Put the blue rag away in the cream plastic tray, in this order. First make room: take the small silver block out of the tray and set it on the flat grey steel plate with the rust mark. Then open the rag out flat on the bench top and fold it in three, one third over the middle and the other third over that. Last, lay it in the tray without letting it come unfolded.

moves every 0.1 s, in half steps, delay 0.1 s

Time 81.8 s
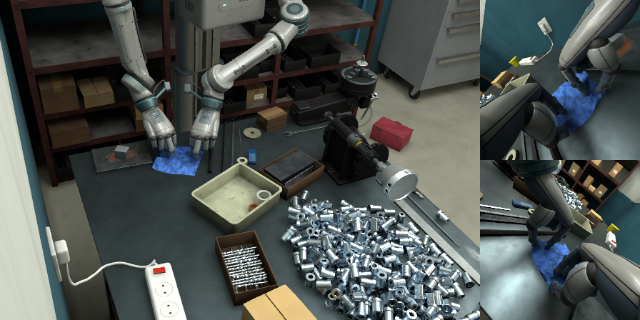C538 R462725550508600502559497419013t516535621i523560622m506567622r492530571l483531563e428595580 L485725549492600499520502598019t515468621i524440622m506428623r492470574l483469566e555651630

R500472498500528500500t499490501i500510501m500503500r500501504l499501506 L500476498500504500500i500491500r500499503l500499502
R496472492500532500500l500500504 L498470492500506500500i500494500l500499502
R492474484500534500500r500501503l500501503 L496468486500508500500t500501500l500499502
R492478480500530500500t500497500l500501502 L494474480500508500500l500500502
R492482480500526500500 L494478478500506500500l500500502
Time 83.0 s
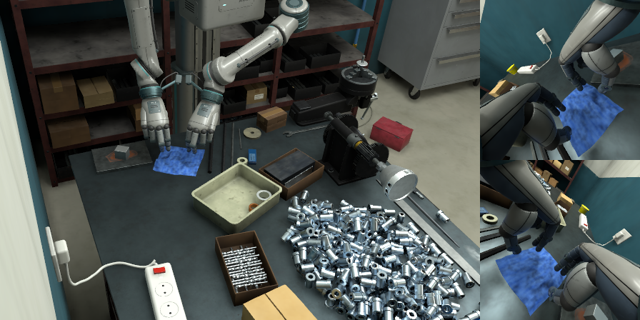C538 R461715545508600499524497403030t515525622i523570623m506571622r492532578l482532571e440585582 L484715544492600500528502596029t515474622i524430623m506430623r492469578l482468570e554646629

R498542516500518500500 L506542506500516500500
R496542514500516502500e506538472 L506542504500516500500
R496532508500510502500e500530480 L502532504500512500500e498526508
R496524504500506500500 L500524502
R498520502 L500518502
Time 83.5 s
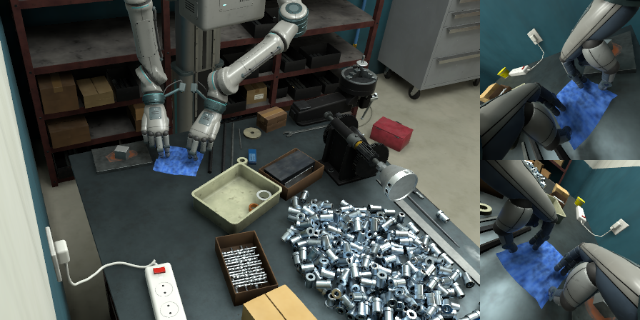C538 R460723548508600498513497401031t515525622i523570623m506571622r492532578l482532571e442592576 L485723545492600501538502592029t515474622i524430623m506430623r492469579l482468570e553651630

R500512500 L500510500
hold
hold
hold
Rt501503501i500494500m500496501 L500506498t500496500i500505500m500505500
hold
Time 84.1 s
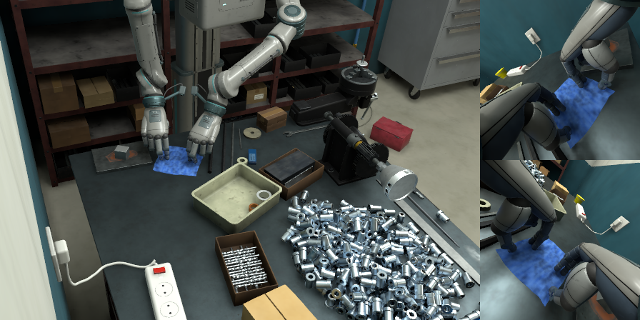C538 R460725548508600498512497401030t514526621i523570623m506571622r492532578l482532571e442595575 L485725546492600501539502592028t515474622i524430623m506430623r492469579l482468570e552653631

Rt501504500i500493499m500496500 L500508498t500496500i500506500m500505500
Rt500504500i500494499m500495500 Lt500496500i500506499m500505500
Rt500504500m500495500 Li500505499m500504500
Rm500495500 Lt500497500i500504499m500504500
Rt500503500i500499500m500495500 Lt500497501i500501500m500504501
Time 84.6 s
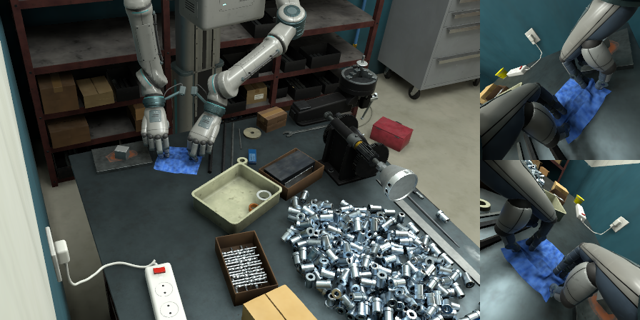C538 R460725548508600498512497401016t515531622i524561622m506563623r492532578l482532571e442595575 L485726546492600501539502592014t515468621i524439622m506439622r492469579l482468570e552653630

Rt500503500m500495500 Lt500497500
Rt500503500i500499500m500496500 Lt500497500m500504500
Rt500503500i500503500m500496500 L502508500t500496500i500503499m500505500
R500504500t499503501i500503501m500496501 Li500504499
Rt499503501m500496501 Lt500497501i500502500m500504501
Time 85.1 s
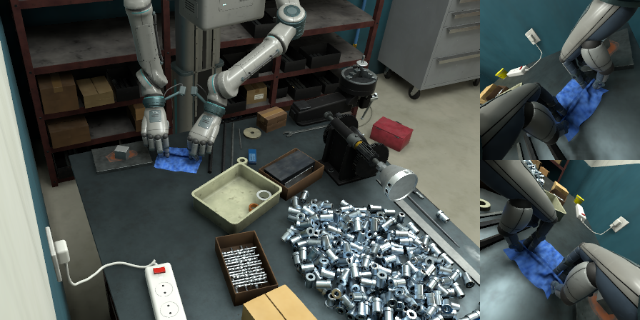C538 R460725548508600498512497401007t516536621i524560622m506556622r492532578l482532571e442595575 L485726546492600500539503592005t515463622i524441622m506445622r492469579l482468570e552653630

Rt500504500i500502500m500496500 Lt500496500i500498500m500504500
Rt500505500m500495500 Lt500496500i500501500m500504500
Rt500505500m500495500 Lt500494500i500504499m500505500
Rm500497500 Lm500501500
Rt500505498i500496499m500497498r500499499 Lt500498499i500505499
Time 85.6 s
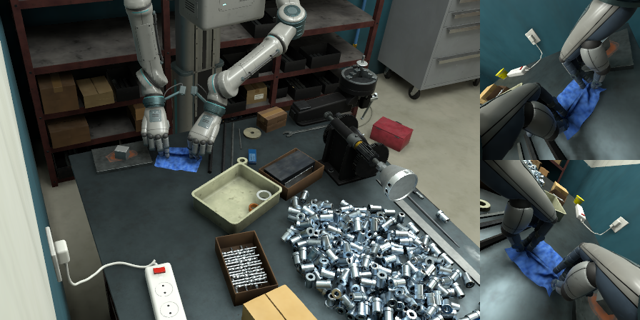C538 R460725548508600498512497401003t515539623i524563623m506551624r492532578l482532571e442595575 L485725546492600500539503592000t515460623i524444621m507449624r492469579l482468570e552653630

Rt500511496i500493499m500494497r500499496l501499497 Li500505499
Rt501513494i499492498m499492496l502499496 Li500505499
Ri499495499r500499496 Lt500493498i499501500m500504499r500500499
Rr500499496l502500496 Lt500488496i498502499m499506497r500501496l501501498
Rr500499496l501499496 Lt501485495i498504499m499507497l501501496
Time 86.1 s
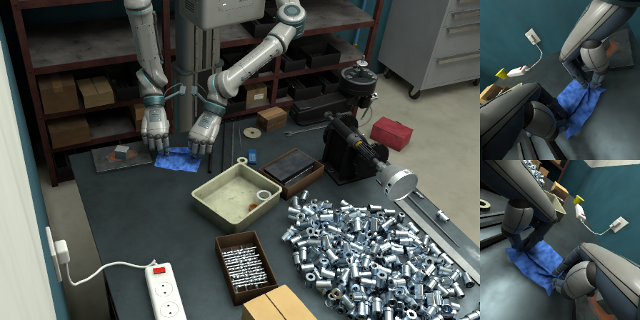C538 R460725548508600498512497401000t517541622i523556621m506551624r492531575l483531567e442595575 L485725545492600500539503592000t516461623i524449620m507449624r492469578l482468570e552653630

Rr500499496l501499496 Lt501486494r500501496l502501496
Rr500499496l501499496 Lr500501496l502500496
Rr500499496l501500496 L502508500r500501496l502500496
R498502502r500499496 L502504500r500501496l501501496
R498494500498500500500r500499496l500500498 L502498500498500500500r500501496l500501496
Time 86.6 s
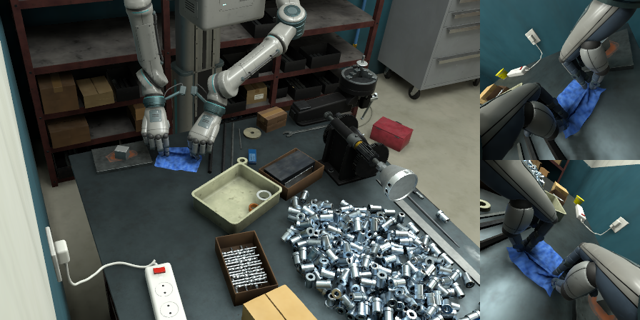C538 R460725548508600498512497401000t517542622i523556621m506551623r492529569l484530560e442595575 L485725546492600500539503592000t515460623i524448620m506449624r492470573l484469564e552653630

R500486498490500500500r500500496l500500498 L502488498492500502500r500501496l500501496
R500480498482500502500 L502480498484500504500r500501496
R500480498476500504500r500500497l500501499 L502480498476500504500r500501496l501500498
R500484498472500506500r499500497 L500484498470500504500r500500496
R498488496468500506500 L500490496468500506500l500499499
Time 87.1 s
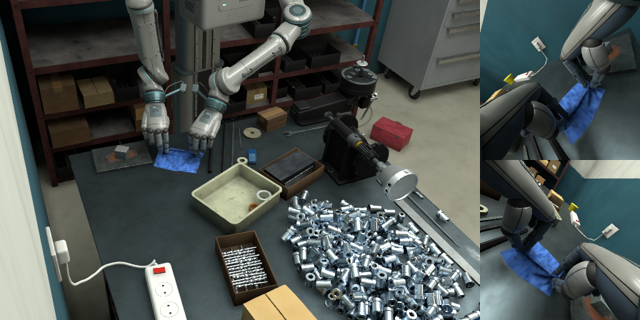C538 R460721547506599486512486402000t517542622i523556622m506551624r492529565l483531557e443594575 L485722545491599489539514591000t515460623i524448620m506449624r492472568l484470559e558652631

R498490496466500504500 L498492496468500506500r500500497
R498490496466500504500 L498490496466500506500
R498490496466500506500 L498490496466500506500r499500497
R498492494466500506500 L500490494466500506500
R496492494466500504500 L500490494466500506500
